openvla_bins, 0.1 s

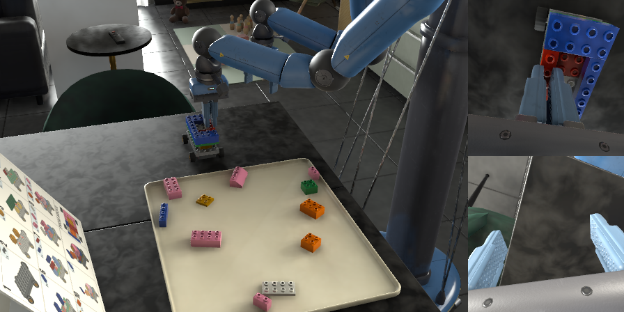R 82 -223 1668, 0 84 54, 70 38 -60, 94. L -64 -95 1468, 1 84 54, -96 15 -22, 8. Base. Camera 1542, -1 -85 -53

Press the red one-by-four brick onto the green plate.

128 128 128 128 128 128 255 128 128 128 128 128 128 63 128 128 128
